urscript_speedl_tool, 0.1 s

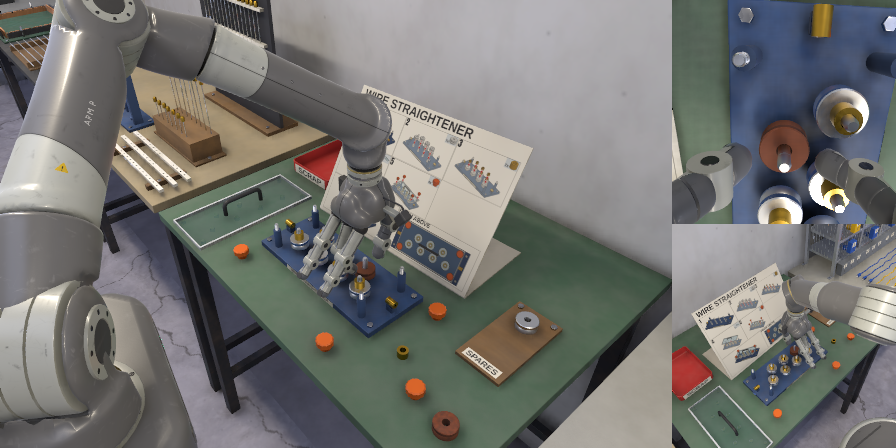R 31 656 771, 0 100 -1, -78 0 -63, 44, tips 0 -35 176, 30 123 159, 0 33 178, -30 123 159. Base. Camera 725, -2 60 80, 100 4 0

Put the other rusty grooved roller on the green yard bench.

speedl(in_tool([-0.011, -0.002, 0.049, 0.00, 0.00, 0.00]), a=5)
rq_move(181)
set_thumb([0.000, 0.000, 0.000])
set_index([0.000, 0.000, 0.000])
set_middle([0.000, 0.000, 0.000])
set_ring([0.000, 0.000, 0.000])
set_base([0.000, 0.000, 0.00])
